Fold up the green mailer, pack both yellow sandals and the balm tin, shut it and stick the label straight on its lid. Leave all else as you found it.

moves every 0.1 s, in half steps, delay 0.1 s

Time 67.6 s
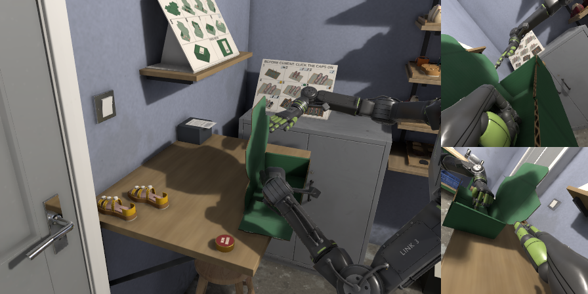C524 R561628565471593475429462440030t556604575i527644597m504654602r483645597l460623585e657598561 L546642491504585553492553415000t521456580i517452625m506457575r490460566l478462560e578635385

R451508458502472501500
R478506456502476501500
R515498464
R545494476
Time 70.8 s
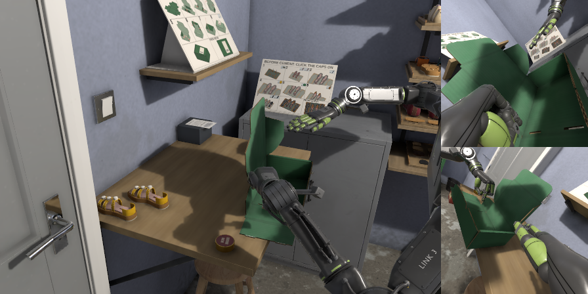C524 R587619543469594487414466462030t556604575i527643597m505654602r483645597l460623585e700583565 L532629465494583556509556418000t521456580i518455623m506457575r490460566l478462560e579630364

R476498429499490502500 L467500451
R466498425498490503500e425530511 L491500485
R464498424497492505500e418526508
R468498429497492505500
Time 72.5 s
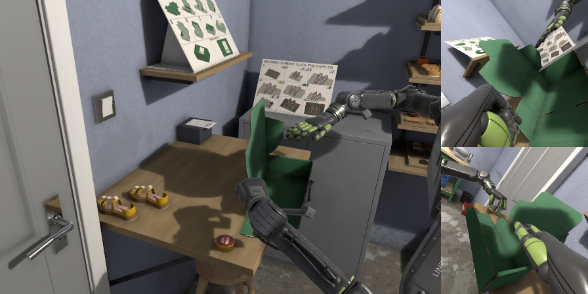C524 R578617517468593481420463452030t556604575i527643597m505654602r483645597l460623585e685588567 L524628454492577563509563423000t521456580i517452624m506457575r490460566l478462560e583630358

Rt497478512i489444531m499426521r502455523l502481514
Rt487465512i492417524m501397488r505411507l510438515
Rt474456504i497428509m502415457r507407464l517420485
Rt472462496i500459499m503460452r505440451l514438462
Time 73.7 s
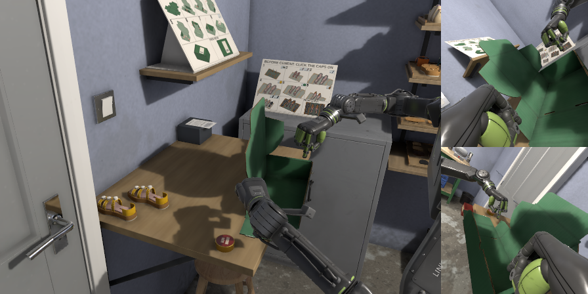C524 R570618508468593480420463452000t521544580i518547624m506544574r490541566l478539560e675592566 L524628454492577563509563423000t521456580i517452624m506457575r490460566l478462560e583630358

R443528458
R443540474 L496502495502502501500
R440550487 L480510483509506501500
R452566494499498502500 L461520488516512501500
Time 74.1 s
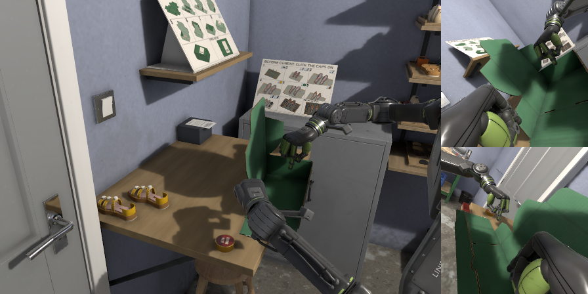C524 R556625500468593480420463452000t521544580i518546624m506544574r490541566l478539560e659598562 L523629453493577564508564424000t521456580i517452624m506457575r490460566l478462560e583630359

R476584497498494503500 L444528508523518500500
R496582502500494504500e482532480 L453526539523520500500
R506560506 L490524569513522501500
R510538506499500502500 L534516563502518501500
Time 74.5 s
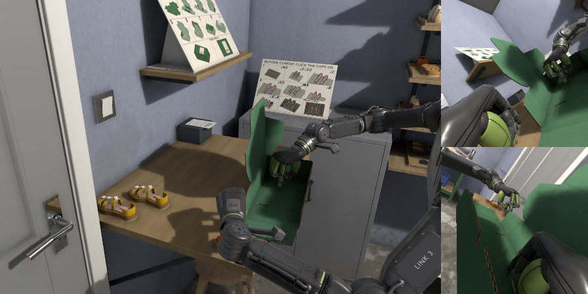C524 R550641500468592479423461450000t521544580i518546624m506544574r490541566l478539560e654605558 L512633458503565576499576435000t521456580i517452624m506457575r490460566l478462560e578632372

R513538506i499502501 L571502525492510502500
R513544506 L585496498485500502500
R510544504 L578494506477488503500
L563494524474478500500
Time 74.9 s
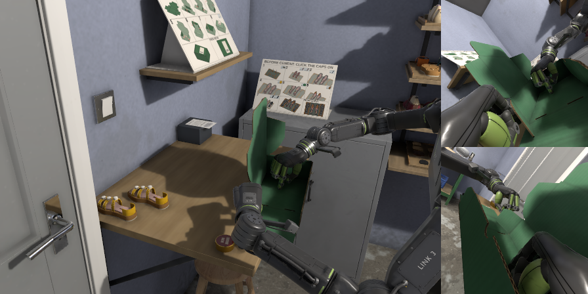C524 R552642500464591477424458450000t521544580i517551625m506544574r490541566l478539560e656607557 L527634463505571571494571430000t521456580i517452625m506457575r490460566l478462560e581635373

L548494536478472498500
Ri500497499 L536496541484468499500
Ri500497499 L525496539489466498500
Ri500496499 L519496535494464499500i500501500
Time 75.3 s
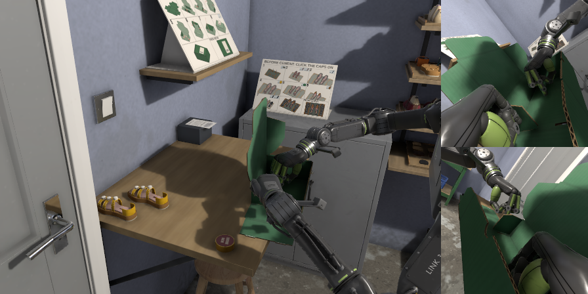C524 R552642500464590477424457450000t521544580i517550625m506544574r490541566l478539560e656607557 L536634470491581558511559420000t521456580i517453624m506457575r490460566l478462560e583634365

L512498533497462498500
L508498533498462499500
R507544504i500498499 L506498529499462502500i500499500
L501496524501462503500
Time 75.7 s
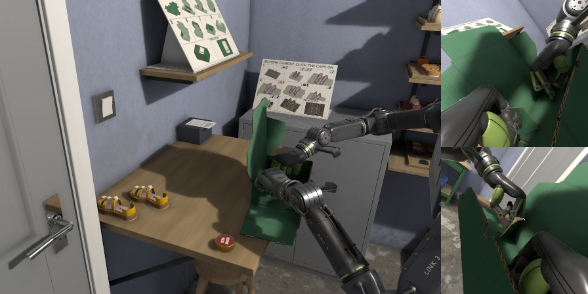C524 R551642500464590477424457450000t521544580i517548625m506544574r490541566l478539560e656607557 L538633476477582552534557425000t521456580i518455624m506457575r490460566l478462560e589641373

L497494520505462503500
Ri500499500 L492496521505462503500e547526562
L486498531502462504500i499494502e527514559
L494492522501476503500e498500529
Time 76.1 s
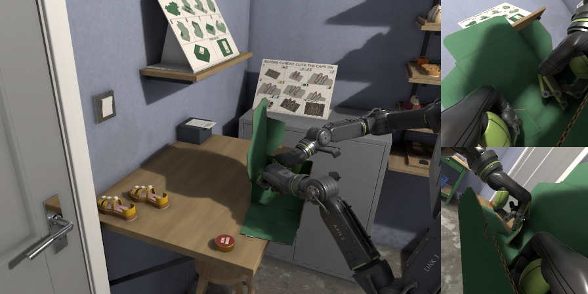C524 R551642500464590477424457450000t521544580i517548625m506544574r490541566l478539560e655607557 L536632480461580546552560439000t521457580i518456623m506457575r490460566l478462560e601649388

Ri500497499 L520482491497504498500i499496501
L535474465490526494500i499496501
L532468459488536493500i499496501
Ri501496498 L523466462488538493500
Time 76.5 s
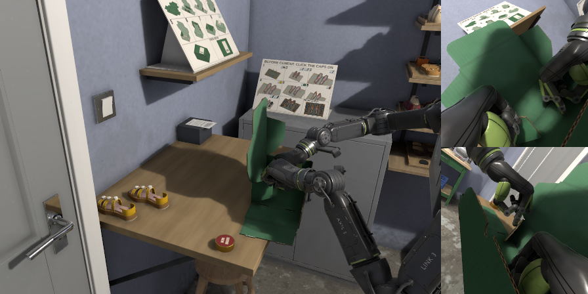C524 R551642500464590477424457450000t521544580i517549625m506544574r490541566l478539560e655607557 L541628478465582545550557434000t521456580i517454624m506457575r490460566l478462560e598647386

Ri501496498 L515466467486538492500i500497501
Ri501496498 L517468461485538493500i500498501
Ri500499500 L528480447489538495500i500499500
Ri500495498 L541492434490536496500e489456411
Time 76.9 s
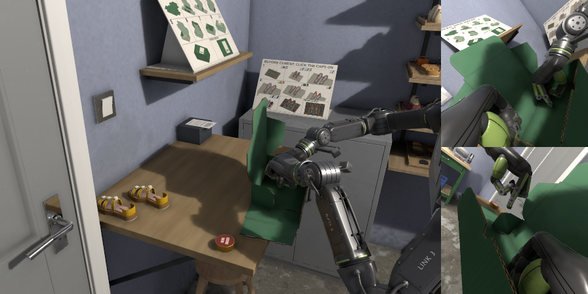C524 R551642500464590477424457451000t521544580i517549625m506544574r490541566l478539560e656607557 L545621468482588544532547418000t521456580i517452625m506457575r490460566l478462560e583636373

Ri500499500 L550500423490536496500e508460406
Ri501494498 L559508423489536498500i500501500e522462408
L570520432489532498500i500503499e534468418
L562540456490526496500i500502500
